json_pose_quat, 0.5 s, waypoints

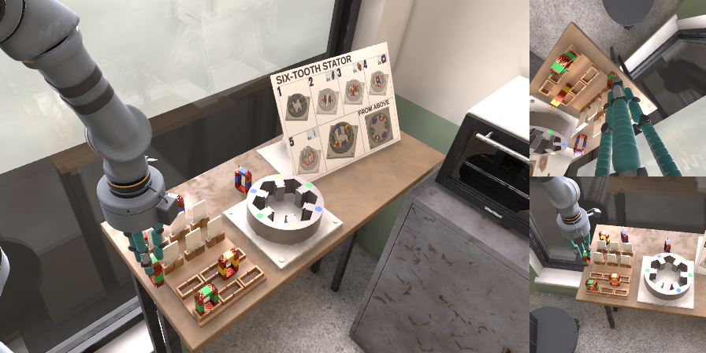R 407 50 102, 1 1 -100, -95 32 -1, 25. Base. Camera 125 -336 727, 65 35 -67, 52 -85 6
{"arm": {"position": [0.407, 0.050, 0.102], "rotation": [0.006, -0.585, 0.811, 0.000], "gripper": 0.025}, "base": [0.000, 0.000, 0.000]}

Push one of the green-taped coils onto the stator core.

{"arm": {"position": [0.437, 0.037, 0.204], "rotation": [0.003, -0.585, 0.811, -0.001], "gripper": 0.016}}
